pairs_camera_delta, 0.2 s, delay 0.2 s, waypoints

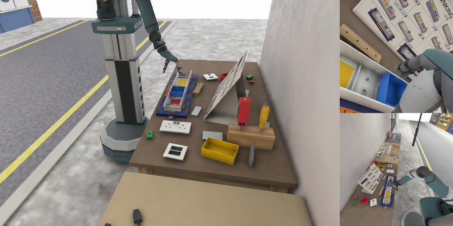R 12 -252 1418, -1 92 40, 85 22 -48, 96, tips 15 -12 123, 24 104 125, 6 107 126. Base. Camera 688, -3 -84 -54

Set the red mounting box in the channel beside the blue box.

position x=+0 y=+0 z=+0 rotation rx=-0.3 ry=+0.1 rz=+0.0 thumb thumb_x=+0 thumb_y=+0 thumb_z=+0 index index_x=+0 index_y=+2 index_z=+0 middle middle_x=+0 middle_y=+0 middle_z=+0 | base forward=+5 left=+0 turn_left=+0.6
